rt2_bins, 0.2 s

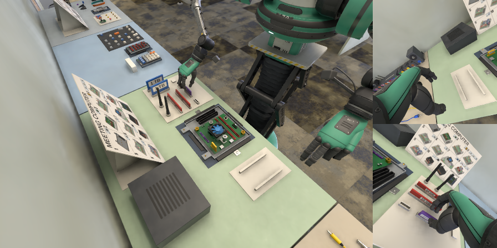R 349 -267 54, 9 -2 -100, 98 -17 10, 20, tips 15 30 124, 24 64 125, 6 65 125, -10 40 66, -21 39 60. L 413 329 212, 0 -1 -100, -100 1 0, 68, tips 16 -5 125, 23 -88 126, 6 -89 126, -10 -40 66, -21 -39 59. Base. Camera 846 295 703, -39 -47 -79, -72 69 -5

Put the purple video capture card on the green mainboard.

0 128 128 119 128 128 128 202 128 128 128 128 128 128 128 128 128 128 128 128 128 128 128 128 128 128 128 128 128 74 128 128 128 128 128 128 128 128 128 128 128 128 128 128 128 128 128 128
